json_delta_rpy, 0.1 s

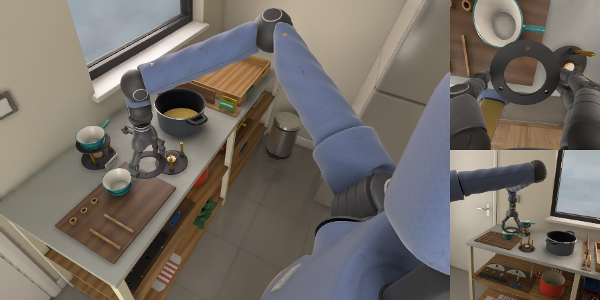R 776 -240 1013, 1 1 -100, 24 -97 -1, 129, tips 0 -77 177, 15 74 179, -15 74 179. Base. Camera 178 181 1825, 36 -59 -72, -80 -59 8

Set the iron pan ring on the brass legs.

{"arm": {"position": {"x": 4.4, "y": -22.2, "z": 2.2}, "grip": 0.75}}
